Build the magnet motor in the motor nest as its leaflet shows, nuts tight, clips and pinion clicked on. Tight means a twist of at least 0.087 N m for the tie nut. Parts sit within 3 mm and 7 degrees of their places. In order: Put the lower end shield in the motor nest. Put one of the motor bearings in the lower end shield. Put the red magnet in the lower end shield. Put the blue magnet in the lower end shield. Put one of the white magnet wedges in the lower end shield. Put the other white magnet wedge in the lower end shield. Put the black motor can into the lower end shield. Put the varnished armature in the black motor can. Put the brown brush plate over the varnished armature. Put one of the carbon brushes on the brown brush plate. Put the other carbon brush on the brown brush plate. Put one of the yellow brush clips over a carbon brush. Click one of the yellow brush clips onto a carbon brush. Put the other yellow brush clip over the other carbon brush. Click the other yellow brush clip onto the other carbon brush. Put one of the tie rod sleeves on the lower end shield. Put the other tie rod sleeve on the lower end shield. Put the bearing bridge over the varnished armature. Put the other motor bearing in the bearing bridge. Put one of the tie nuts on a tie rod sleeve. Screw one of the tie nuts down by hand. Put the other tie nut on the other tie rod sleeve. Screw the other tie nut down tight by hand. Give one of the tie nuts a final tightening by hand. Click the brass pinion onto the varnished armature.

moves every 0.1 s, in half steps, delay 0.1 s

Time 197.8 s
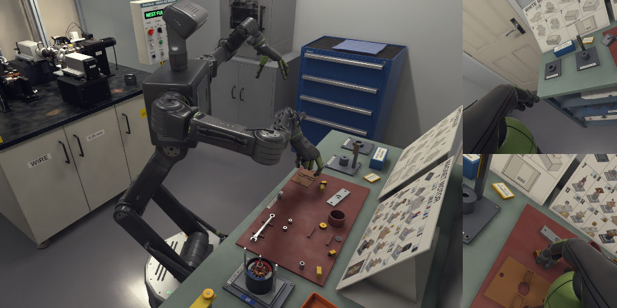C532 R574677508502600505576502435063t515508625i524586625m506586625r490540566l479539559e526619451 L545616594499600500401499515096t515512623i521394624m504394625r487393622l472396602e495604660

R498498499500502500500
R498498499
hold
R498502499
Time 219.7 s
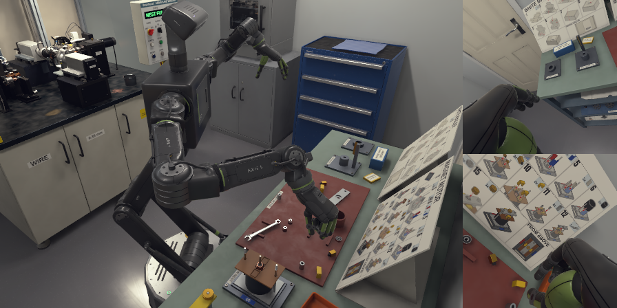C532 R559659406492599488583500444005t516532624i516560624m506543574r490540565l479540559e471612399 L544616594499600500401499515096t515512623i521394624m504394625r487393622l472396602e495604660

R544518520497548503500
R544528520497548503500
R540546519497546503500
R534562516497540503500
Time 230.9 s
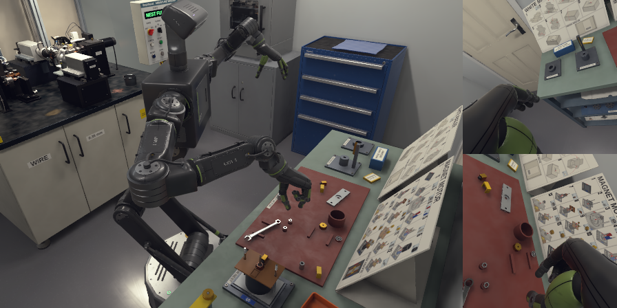C532 R548656433506598482597499525011t515528624i515565626m507544574r490540566l479539559e455609397 L544616594499600500401499515096t515512623i521394624m504394625r487393622l472396602e495604660

R546512578500450500500e568510509
R546512578501450498500
R546514576501450498500
R548512576500450500500
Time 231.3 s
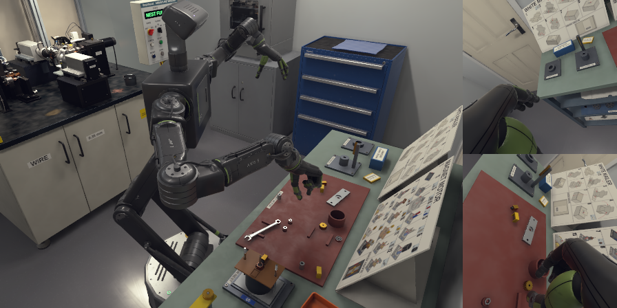C532 R559659450512598485581499558011t515528624i515565626m507544574r490540566l479539559e470612399 L545616594499600500401499515096t515512623i521394624m504394625r487393622l472396602e495604660

R546512576500452500500
R546512578500450500500
R546512578499450497500
R546512576499450497500
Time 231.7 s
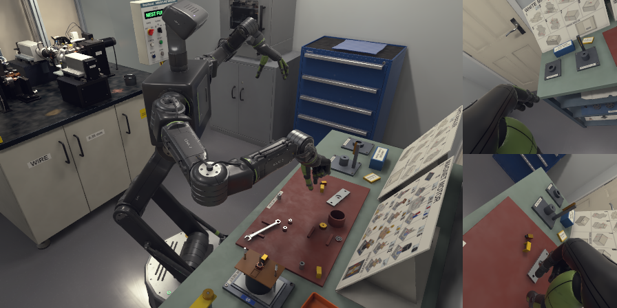C532 R570662467517598490555499584011t515528624i515565626m507544574r490540566l479539559e488617406 L545616594499600500401499515096t515512623i521394624m504394625r487393622l472396602e495604660

R546512576501450498500
R546512576501450498500
R546516576500452500500
R545528573498454499500
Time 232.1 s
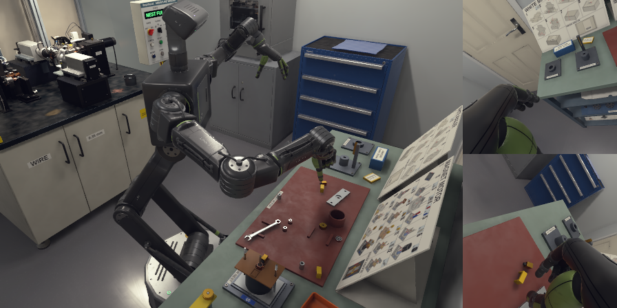C532 R581665484520598497521499598011t515528624i515565626m507544574r490540566l479539559e505621419 L545616594499600500401499515096t515512623i521394624m504394625r487393622l472396602e495604660

R542540565499456497500e562514585
R527550544501468498500
R513548521501484498500
R502532505
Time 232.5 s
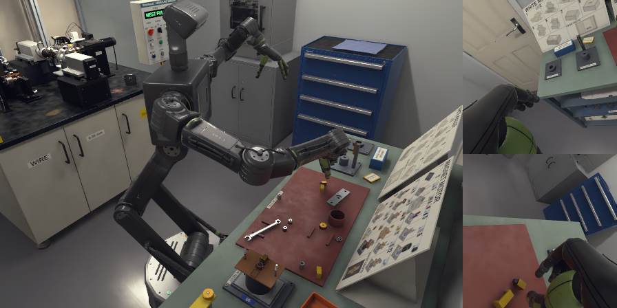C532 R589675496520598502494499600011t515528624i515565626m507544574r490540566l479539559e518625436 L545616594499600500401499515096t515512623i521394624m504394625r487393622l472396602e494604660

hold
hold
hold
hold
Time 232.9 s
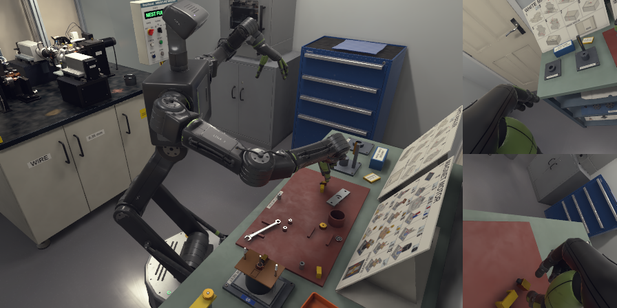C532 R589677497521598502493499600011t515528624i515565626m507544574r490540566l479539559e518627438 L544616594499600500401499515096t515512623i521394624m504394625r487393622l472396602e495604660

hold
hold
R497498497
hold
hold
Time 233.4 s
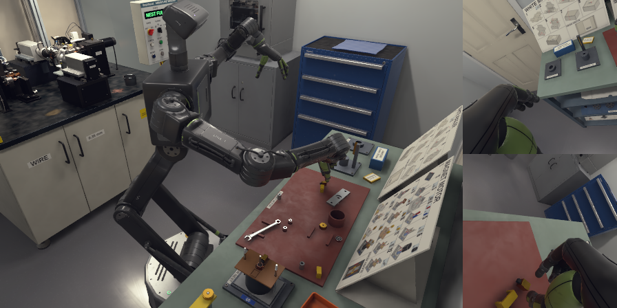C532 R589677497521598502493499600011t515528624i515565626m507544574r490540566l479539559e518627438 L545616594499600500401499515096t515512623i521394624m504394625r487393622l472396602e494604660

hold
R498516499500498500500
R498532499
R496534498500498500500
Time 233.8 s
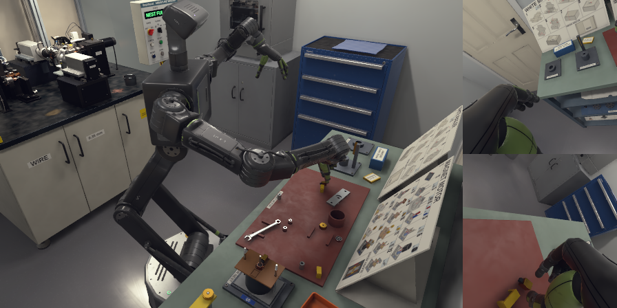C532 R589680496521598502492499600011t515528624i515565626m507544574r490540566l479539559e518628438 L545616594499600500401499515096t515512623i521394624m504394625r487393622l472396602e495604660

R499522497
hold
hold
R496498498
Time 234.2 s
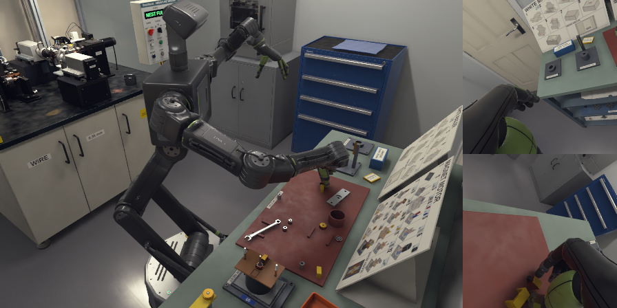C532 R589684496521598502492499600011t515528624i515565625m507544574r490540566l479539559e518631439 L545616594499600500401499515096t515512623i521394624m504394625r487393622l472396602e495604660

hold
Rt500505500i500495500
hold
Rt500505500i500494500
Rt500504500i501494500
Rt500504500i501494500
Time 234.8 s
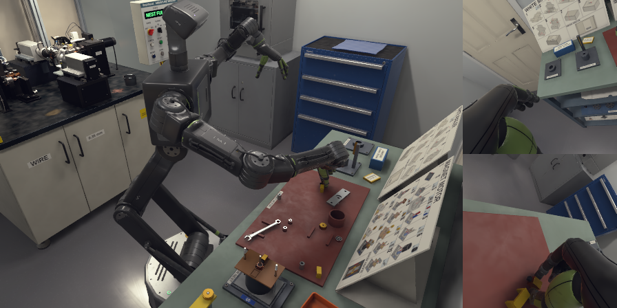C532 R589684496521598502492499600004t515533624i515561626m507544574r490540566l479539559e518631439 L545616594499600500401499515096t515512623i521394624m504394625r487393622l472396602e495604660

Rt500504500
Rt500504499i501495498
Rt500508497i501491496m500500498r500500498l500501498
Rt501510496i502489496m500500497r500500497l501500497
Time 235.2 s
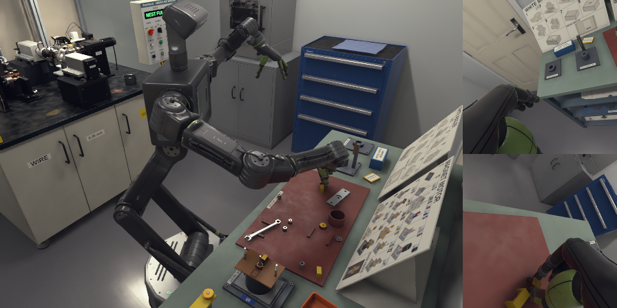C532 R589684496521598502492499600001t515534625i516558626m507544574r490540566l479539559e518630439 L545616594499600500401499515096t515512623i521394624m504394625r487393622l472396602e495604660

R498494499m500500497l501501497
R498486499t502511497m500500497r500500497l501501498
R498480499m500500497r500500497l500500498
R498478499t501507498i500493498m500500497l500500498
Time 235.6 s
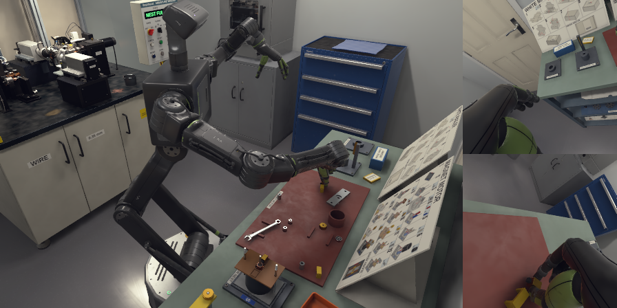C532 R589683496521598502492499600001t515535624i517557626m507544570r490540563l479540556e518630439 L545616594499600500401499515096t515512623i521394624m504394625r487393622l472396602e495604660

R498484499t501504499i500495499m500500497r500500497l500500498
Rr500501498l500501499
Ri501494498
Rt501505499r500501500
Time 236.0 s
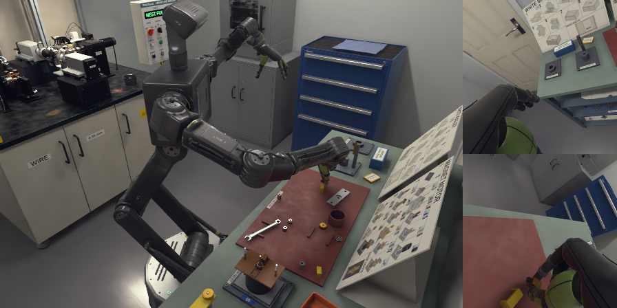C532 R589681496521598502492499600001t515534624i516558626m507544567r490541559l479540553e518629439 L545616594499600500401499515096t515512623i521394624m504394625r487393622l472396602e494604660

R496494498
R496472498i501495498m500500501r500500501l500500501
R499444497
R499416497e506456490
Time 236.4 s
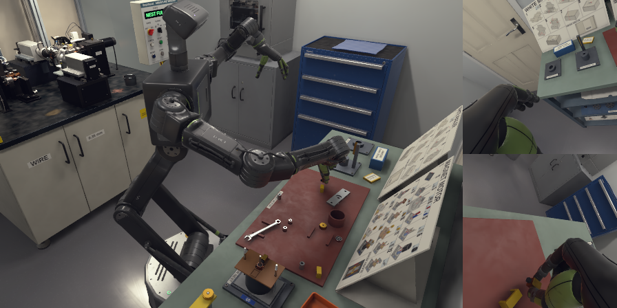C532 R589679496521598502492499600002t515534625i516557626m507544567r490541559l479541554e518628438 L545616594499600500401499515096t515512623i521394624m504394625r487393622l472396602e494604660

R494402498
R491394490500504500500
R484400480500512500500
R471418455502524501500
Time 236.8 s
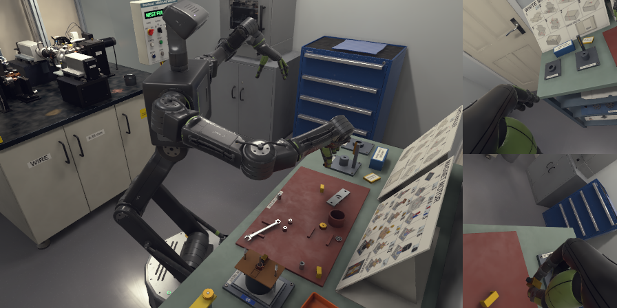C532 R588659496521598502493499600002t515534625i516557625m507544568r490541560l478540554e519619435 L545616594499600500401499515096t515512623i521394624m504394625r487393622l472396602e494604660

R456444434502536501500e447474426
R447470419502544501500t501506498e427482415
R443488418502548501500t501507498i501494499e420488421
R443498418501548503500t501508498i501493498m500500499r500501499l501500499e418490431
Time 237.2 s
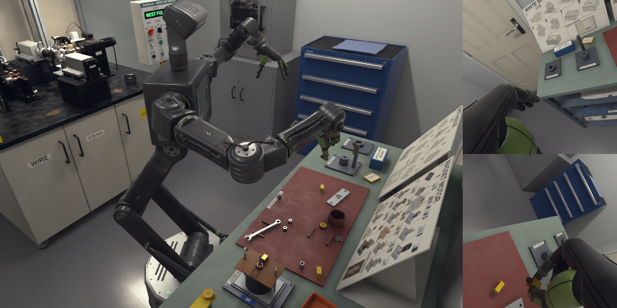C532 R580646483521598498517498599001t515534625i516557625m507544568r490541560l478540554e508613420 L545616594499600500401499515096t515512623i521394624m504394625r487393622l472396602e495604660

R445500419501548503500t501509497i501491497m500500498r500501498
R445498419500548500500t501510497i501490496m500500497r500501497l500501498
R446500417500548500500t501511497i501489497
R446498417502548501500m500501498r499501498l500501498
